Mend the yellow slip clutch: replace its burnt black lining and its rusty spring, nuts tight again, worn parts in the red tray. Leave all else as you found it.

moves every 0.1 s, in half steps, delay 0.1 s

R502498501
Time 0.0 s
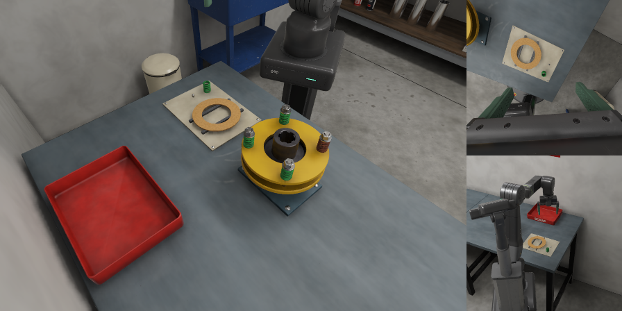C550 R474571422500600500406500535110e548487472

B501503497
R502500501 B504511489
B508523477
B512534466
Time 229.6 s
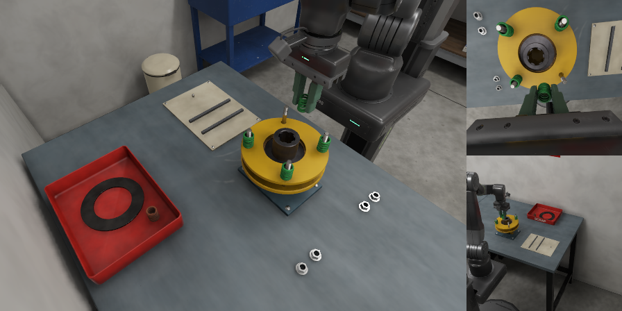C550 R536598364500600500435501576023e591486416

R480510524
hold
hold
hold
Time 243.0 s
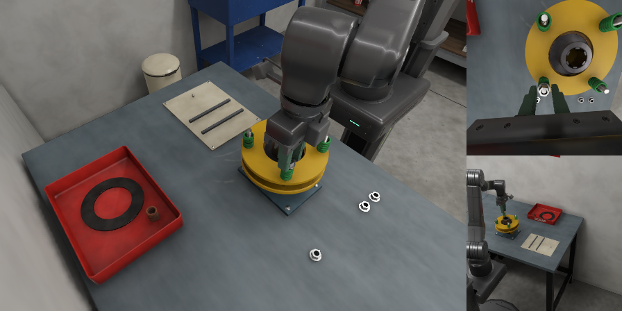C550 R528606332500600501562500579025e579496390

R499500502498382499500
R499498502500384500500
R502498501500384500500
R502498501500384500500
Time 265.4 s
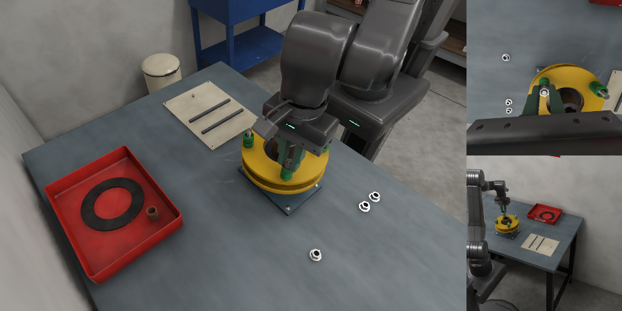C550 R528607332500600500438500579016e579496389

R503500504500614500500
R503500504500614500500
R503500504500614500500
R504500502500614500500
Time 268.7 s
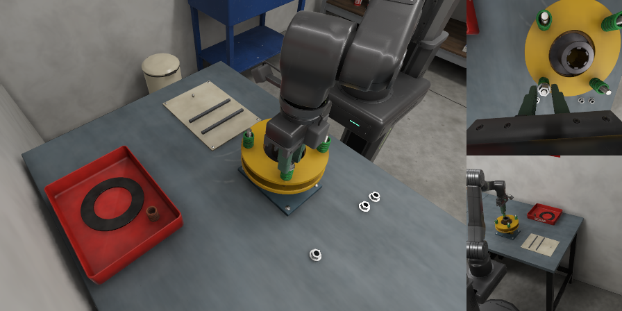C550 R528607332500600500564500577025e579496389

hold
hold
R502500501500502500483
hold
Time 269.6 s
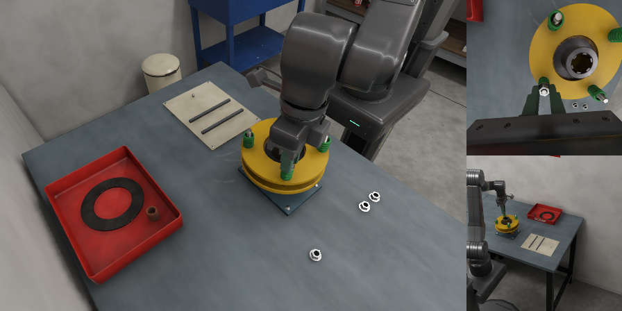C550 R528607332500600501558499582017e578496389

R501498503500534500500
R501498503500540500500
R500498504500524500500
hold
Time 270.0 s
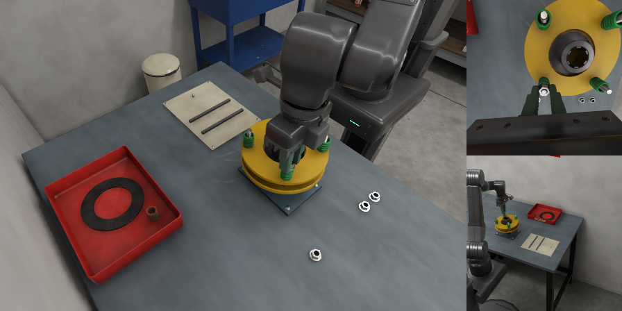C550 R528607332500600500572499570018e578496389

R501498503500504500500
hold
hold
R501498503500502500511
hold
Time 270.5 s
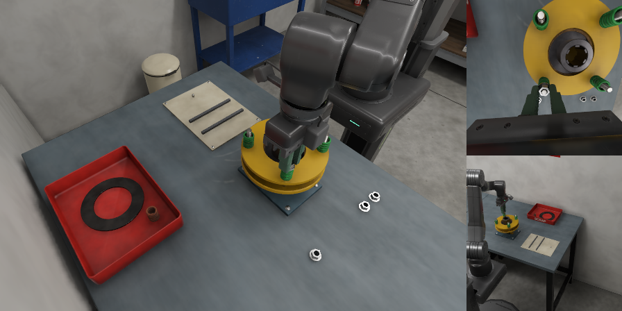C550 R528607332500600500573500568018e578496389

hold
hold
R501488503
R503470504500496500500
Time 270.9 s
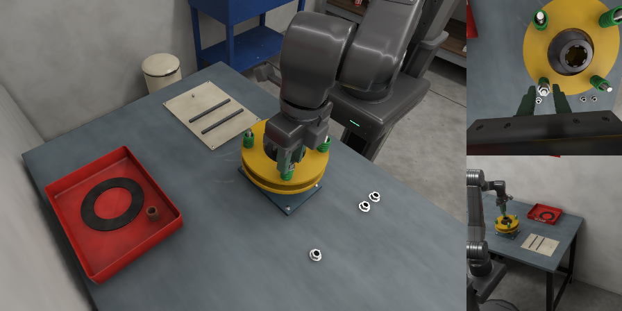C550 R528606332501600500573499568029e579496389

R516464503499486502500
R539476501500470500500
R566502500500450500503
R588532502500432500500
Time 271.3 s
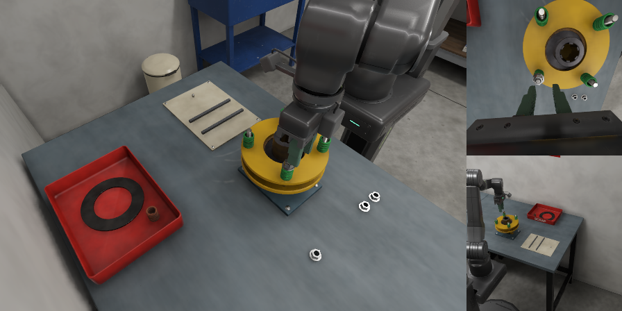C550 R534602332500600500561500579029e582494393

R598552502500422500500
R598564502500418500500
R594572502500416500500
R592574501501416498500
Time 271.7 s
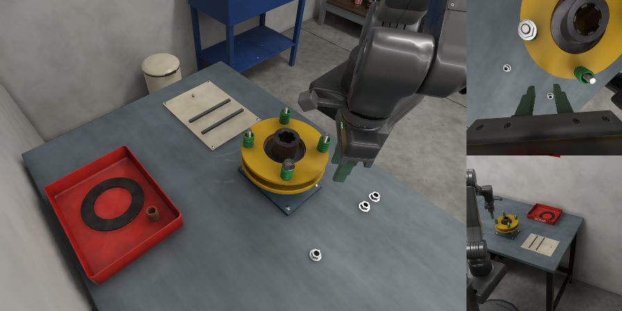C550 R554614331499600500507500600032e589493391

R586576501499418497500
R579578502499422497500
R563568503500434500500
R539554501500452500500
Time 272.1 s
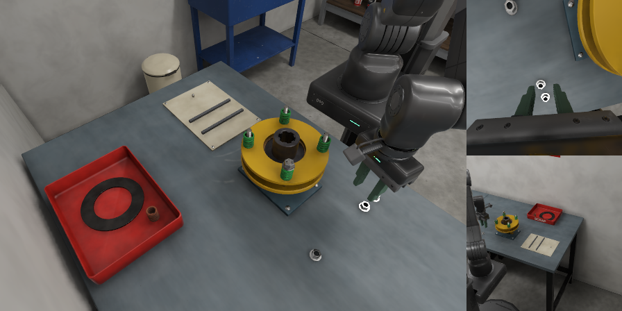C550 R572631331500600501450499586032e595497382

R519534502498470499500
hold
R501500503
hold
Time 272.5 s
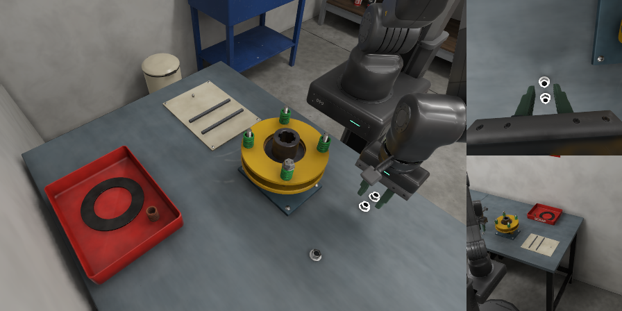C550 R576637331500600500434500575032e597500376

hold
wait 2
R496498503
hold
R499498502
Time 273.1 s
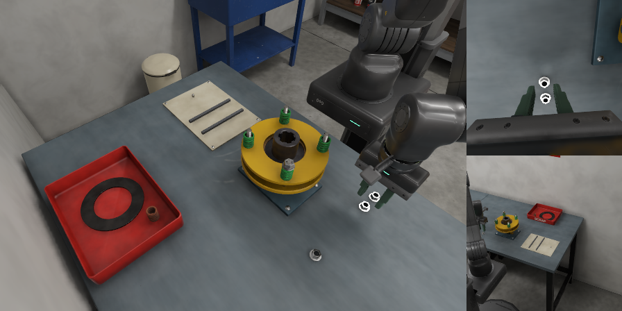C550 R576637331500600500435500576032e597500376

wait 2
R499518502
R499538502
R499540502
R501528503
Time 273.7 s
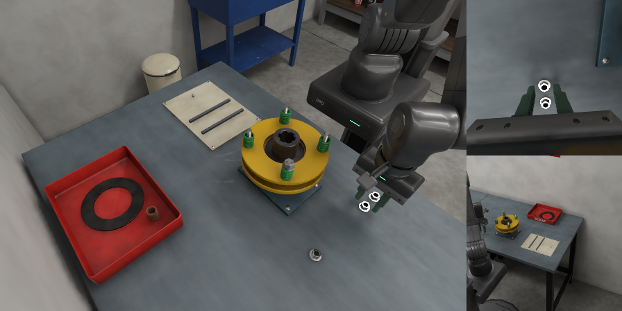C550 R576643331500600500435500576032e596503371

R501514503
hold
hold
R498498504500500500476
hold
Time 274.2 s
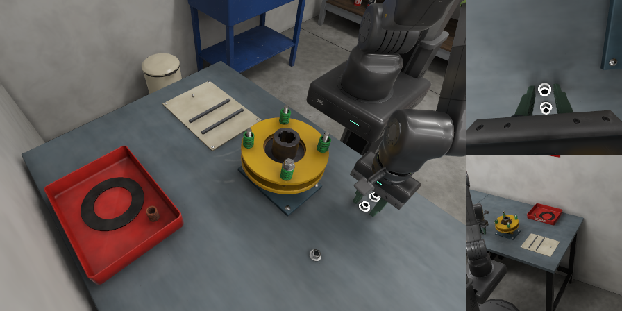C550 R576645331500600500435500576032e596504370

hold
hold
hold
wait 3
R499478502500488500500
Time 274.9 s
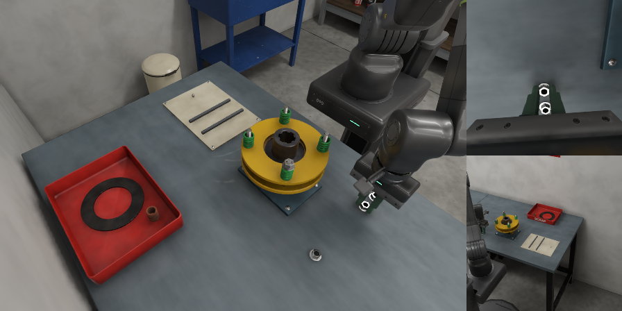C550 R576645331500600500435500576016e596504370

R499452502500474500500
R495426506500446500500
R490408513500420500500
R480400519500406500500
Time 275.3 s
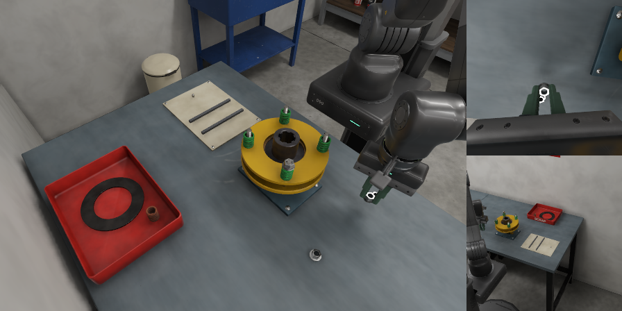C550 R575630332500600500411500546016e597497382

R472402527500404500500
R461410537500404500500
R451418543502402501500
R441430550502402501500
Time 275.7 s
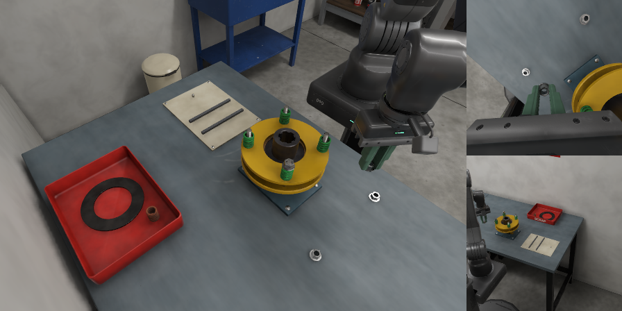C550 R567611339500600499403500475016e596489401

R436440556500402500500
R431452562500402500500
R427462565502402501500
R423474565501402503500
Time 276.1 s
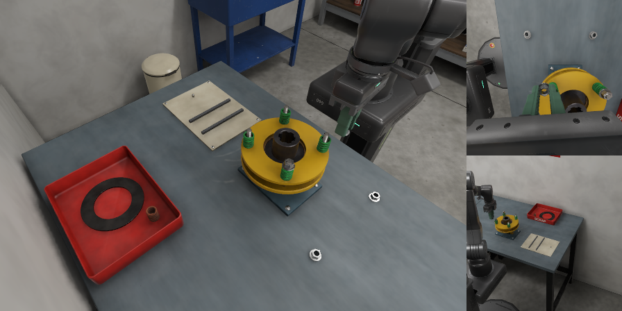C550 R554601350501600499437500422016e595487411

R420486566499402502500
R421498569500404500500
R427510565502408501500
R444520549501426503500
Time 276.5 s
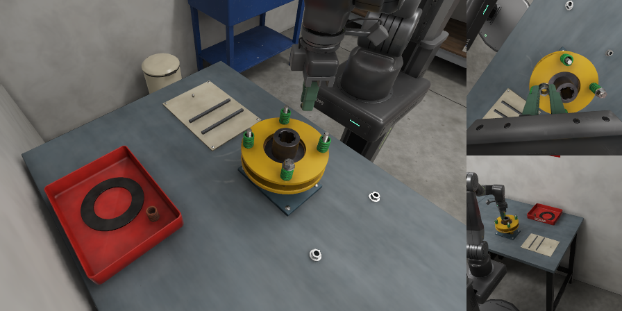C550 R536598366501600499512499401016e591486417

R466524530501448503500
R484518515502474501500
R496506505500492500500
R500500500
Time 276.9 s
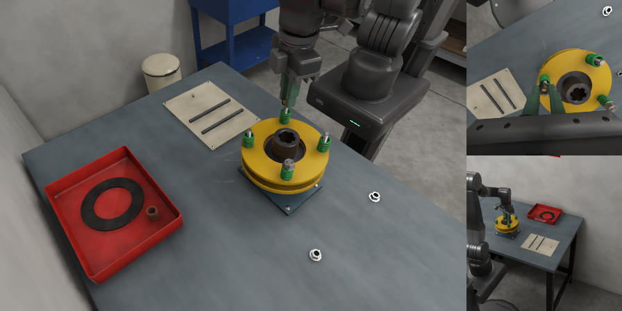C550 R531602371500600500535500406016e589487415

hold
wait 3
R503500499
hold
hold
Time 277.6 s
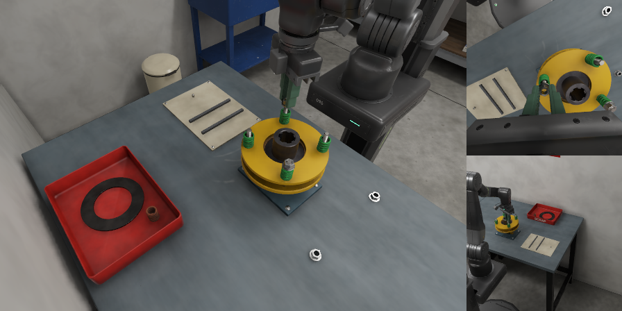C550 R531602370500600500535500406016e589487415

hold
R499506502
R499512502
R500514500
R502512501
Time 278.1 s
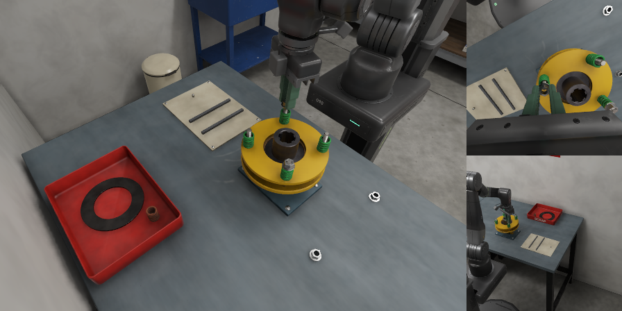C550 R531603370500600500535500406016e588487414

R502510501
R501508503
hold
hold
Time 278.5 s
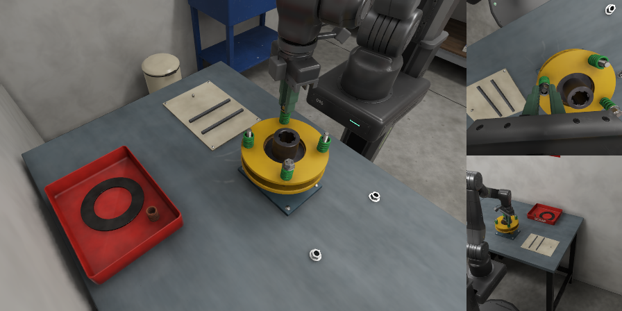C550 R531606370500600500535500406016e587487413

R500502500500548500500
R500504500500596500500
R500504500500616500500
R500504500500618500500
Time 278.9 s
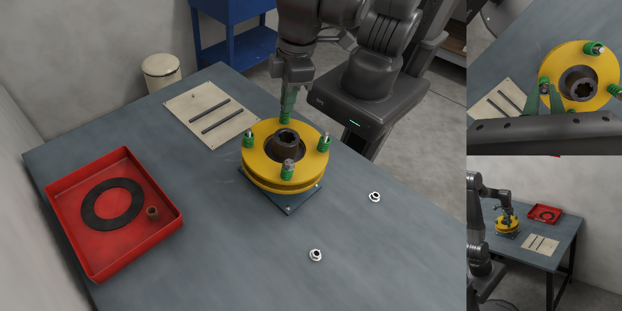C550 R531606370500600500491500400016e587487413

R500504500500618500500
R502504501500618500500
R502504501500618500500
R502504501500618500500
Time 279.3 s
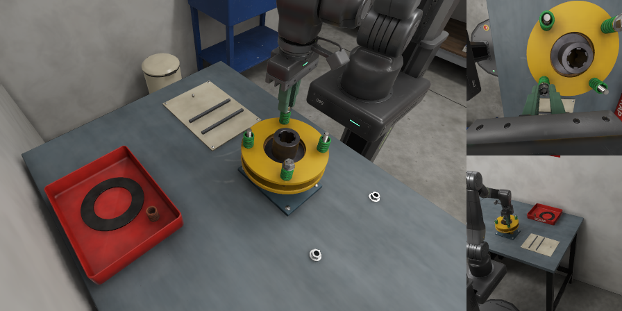C550 R531606370500600499425500434016e587487413

R502504501500618500500
R502504501500618500500
R502504501500618500500
R502504501500618500500
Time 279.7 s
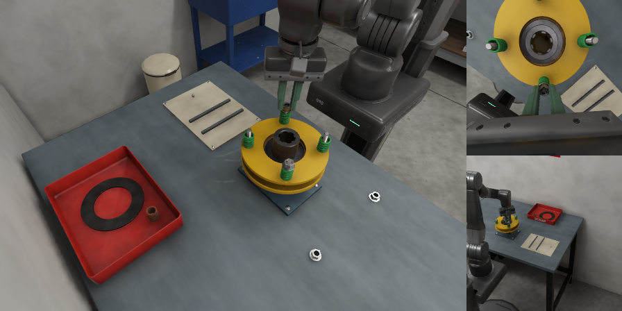C550 R531606370500600500401500515016e587487414

R502504501501618498500
R502504501501618498500
R502504501500618500500
R502504501500618500500
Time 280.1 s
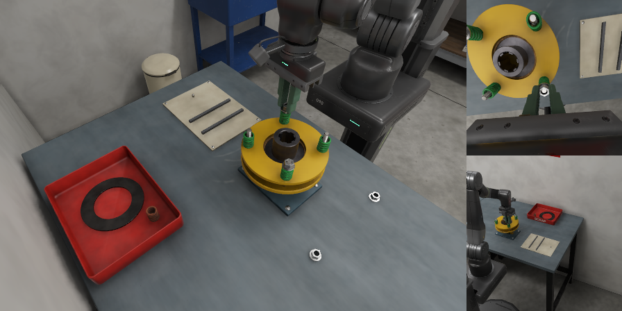C550 R531606370500600500448500586016e587487413

R502504501500618500500
R502502501500618500500
R502502501500618500500
R502502501500620500500
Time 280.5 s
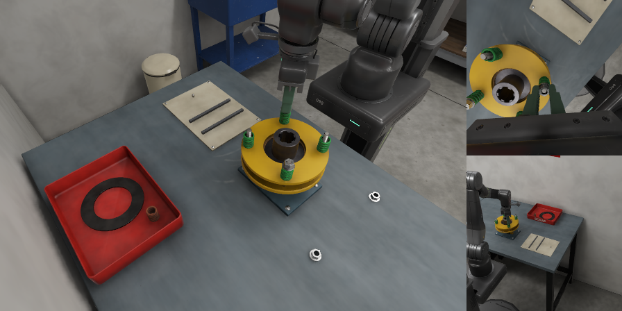C550 R531606370500600500532500595016e587487413

R502502501500618500500
R502502501500618500500
R502500501500618500500
R500500500500610500510
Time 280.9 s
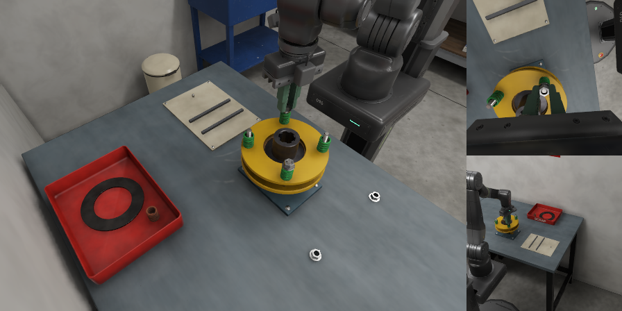C550 R531606370500600500593500536016e587487413

R502500501500570500509
R502500501500526500500
hold
hold
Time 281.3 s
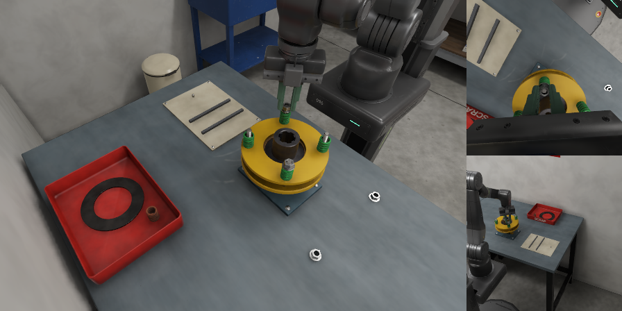C550 R531606370500600500599500483025e587487413

hold
R499500502500492500500
R499500502500452500500
R500498500500408500500
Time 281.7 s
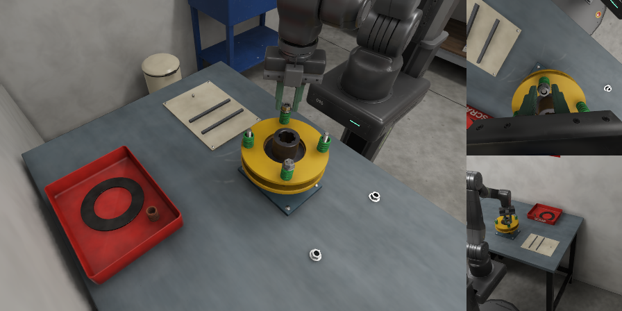C550 R531606370500600500600500490025e587487413

R502498501500386500500
R502500501500382500500
R502500501500384500500
R500500500500384500500
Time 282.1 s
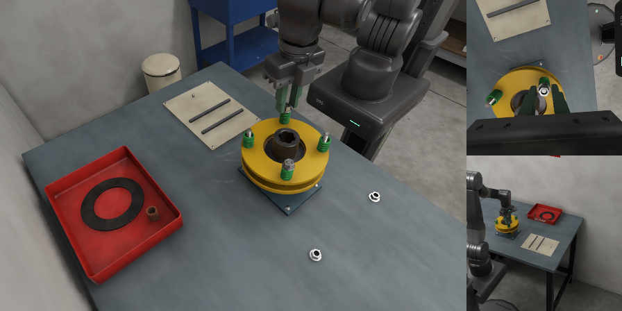C550 R531606370500600500574500567025e587487413

R499498502500382500500
R499498502500382500500
R502500501501384498500
R502500501501384498500
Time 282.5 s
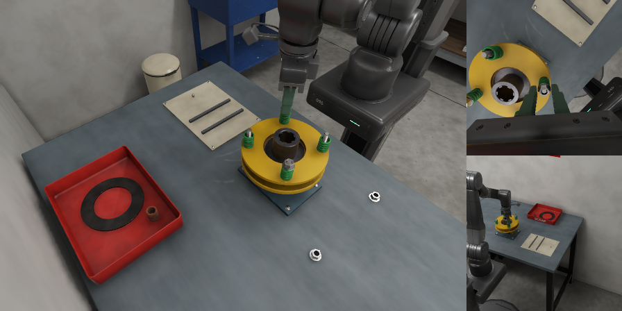C550 R531606370499600500507500600025e587487413

R500500500500384500500
R500498500500384500500
R502498501500382500500
R502500501500382500500
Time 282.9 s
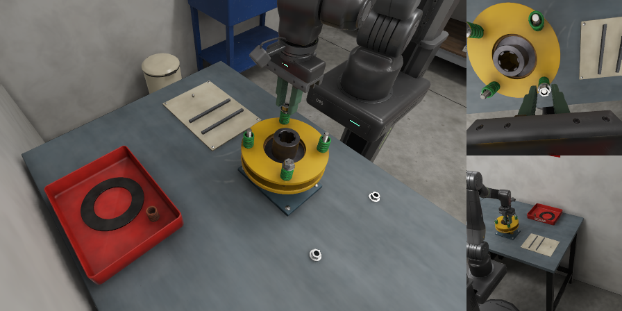C550 R531606370500600500429500570025e587487413

R501500503500384500500
R499500502500384500500
R500500500500384500500
R500500500500384500500
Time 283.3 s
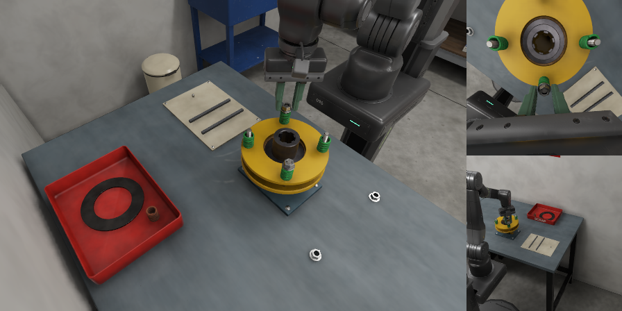C550 R531606370500600500402500479025e587487413

R502498501500382500500
R502498501500382500500
R502498501500384500500
R499500502500384500500
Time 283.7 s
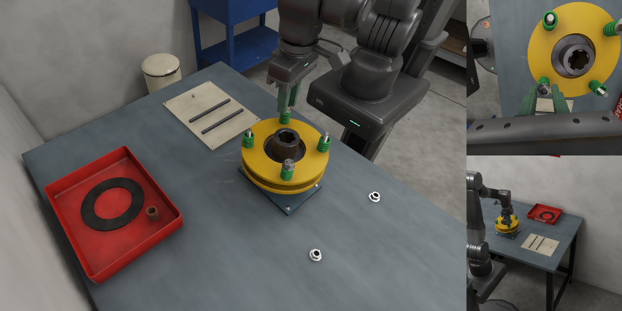C550 R531606370500600500444500417025e587487413

R499500502500384500500
R502500501500390500483
R502498501500430500500
hold
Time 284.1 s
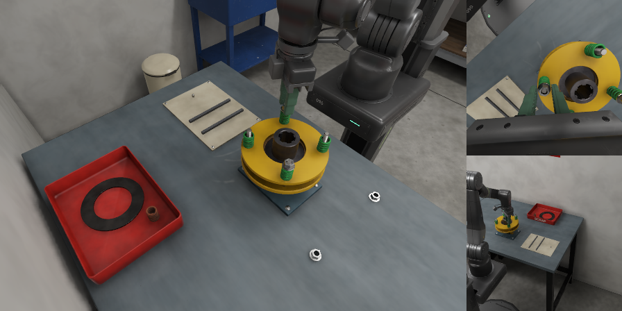C550 R531606370500600500525500403025e587487413

hold
hold
hold
R500500500500508500500
R500500500500548500500
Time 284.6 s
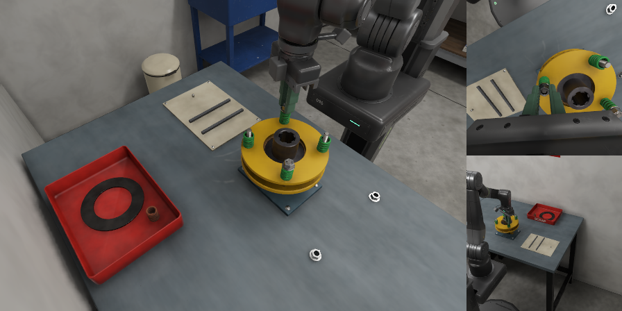C550 R531606370500600500535500406016e587487413

R500500500500592500500
R500500500500612500500
R500500500500616500500
R500500500500616500500
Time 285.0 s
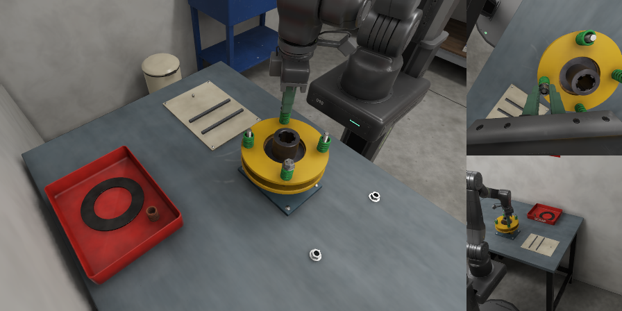C550 R531606370500600500469500405016e587487413

R500500500500616500500
R500500500500618500500
R500500500500618500500
R500500500500616500500
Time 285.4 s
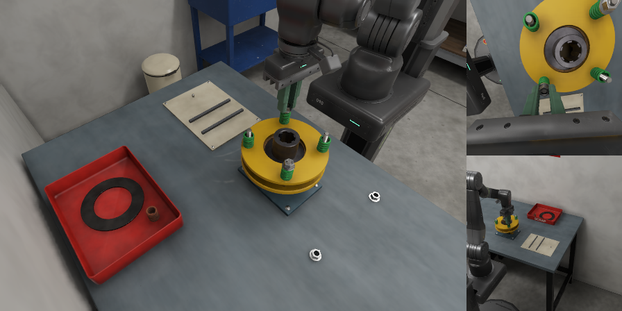C550 R531606370500600500412500453016e587487413

R502500501500616500500
R502500501500618500500
R502500501500618500500
R502500501500616500500
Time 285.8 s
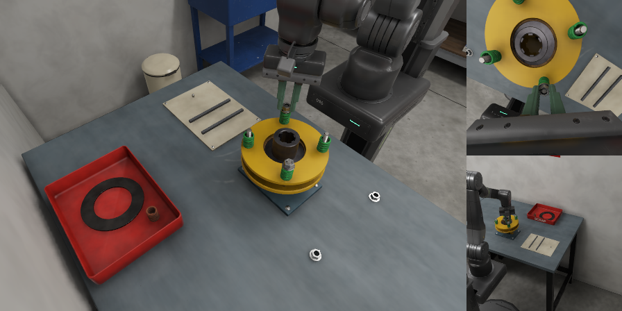C550 R531606370500600500412500547016e587487413

R502500501500616500500
R502500501500618500500
R502500501500618500500
R502500501500616500500
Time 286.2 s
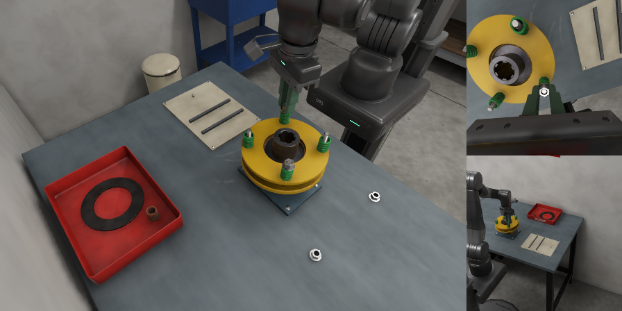C550 R531606370500600500479500598016e587487413

R502500501500616500500
R502500501500618500500
R502500501500618500500
R502500501501616498500
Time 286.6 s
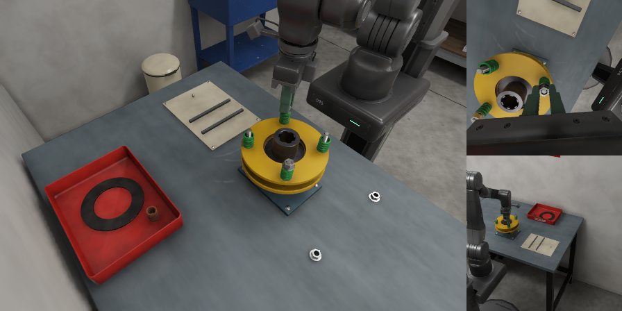C550 R531606370500600500553500585016e587487413

R502500501501616498500
R502500501500616500500
R502500501500610500510
R502500501500570500509
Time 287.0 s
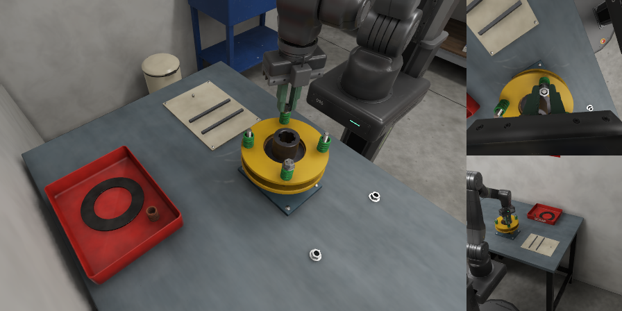C550 R531606370500600500600500505016e587487413

hold
hold
R500500500500500500500
hold
